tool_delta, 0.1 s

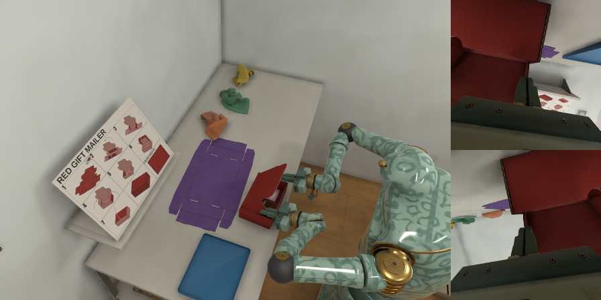R 244 1185 909, -87 28 40, -41 3 -91, 2. L 155 1184 731, -85 29 45, -47 -3 -88, 2. Base. Camera 1296, 0 74 67, 100 0 0

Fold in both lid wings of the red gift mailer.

R499498501502501500516 L502501500500501500498 B500500500
